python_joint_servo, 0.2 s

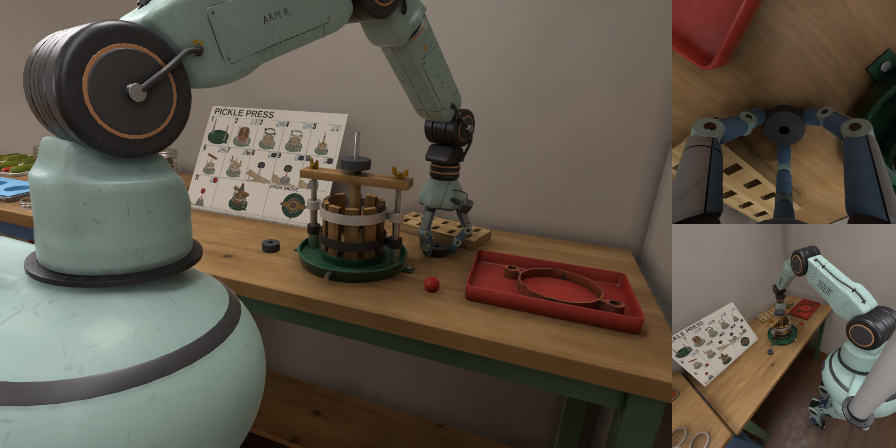R joints 20 58 72 3 46 -123, 575 -216 18, 0 0 -100, -19 98 0, 48, tips 0 -32 146, 28 17 146, -27 15 146. Torso joints 315. Base. Camera -321 -384 366, 86 39 -32, 42 -91 2
arm.servo_j([0.354, 1.011, 1.259, 0.045, 0.795, -2.151])
arm.gripper.move(0.048)
arm.move_thumb(0.000, -0.032, 0.146)
arm.move_index(0.028, 0.017, 0.146)
arm.move_middle(-0.027, 0.015, 0.146)
torso.move(0.315)
base.move(0.000, 0.000, 0.000)

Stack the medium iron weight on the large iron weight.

arm.servo_j([0.354, 1.010, 1.260, 0.045, 0.794, -2.151])
arm.gripper.move(0.038)
arm.move_thumb(0.000, -0.027, 0.146)
arm.move_index(0.024, 0.014, 0.146)
arm.move_middle(-0.022, 0.013, 0.146)
